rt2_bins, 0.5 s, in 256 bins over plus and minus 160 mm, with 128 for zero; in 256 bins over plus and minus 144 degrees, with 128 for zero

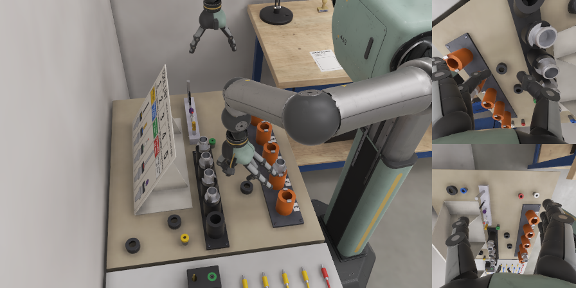R 419 -409 1134, 0 1 -100, -100 1 0, 126, tips 0 -75 145, 23 74 147, 0 74 147, -23 74 147. L 457 80 1015, -7 4 -100, 83 -55 -8, 46, tips 0 33 145, 23 -99 132, 0 -31 147, -23 -102 130. Base. Camera 706 761 1951, -17 -65 -74, -97 24 1

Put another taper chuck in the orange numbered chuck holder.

0 128 128 128 128 128 128 0 128 128 128 128 128 128 128 128 128 128 128 128 191 144 129 128 128 125 163 128 128 128 128 128 128 128 128 128 128 128 128 128 128 128
